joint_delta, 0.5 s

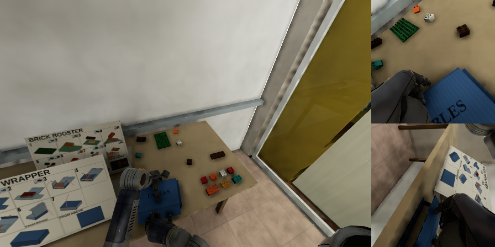R joints -22 -22 -31 113 -9 -34 -66, 294 91 817, 77 10 -63, -13 99 0, 48, tips 16 4 125, 15 91 125, 6 44 75, -10 40 66, -21 39 60. L joints -27 6 17 108 2 -89 15, 417 103 810, -22 -18 -96, -97 0 22, 72, tips 15 12 123, 15 -106 124, 6 -44 75, -10 -40 66, -21 -39 60. Torso joints 570. Base. Camera 118 -6 1444, 79 -6 -61, -7 -100 0

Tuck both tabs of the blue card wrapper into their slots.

R499513504505517481497501t501499499i500500500r500500500l500500500 L500500500500500500500501t500500500i500501501m500500500r500500500l500500500 B500500500
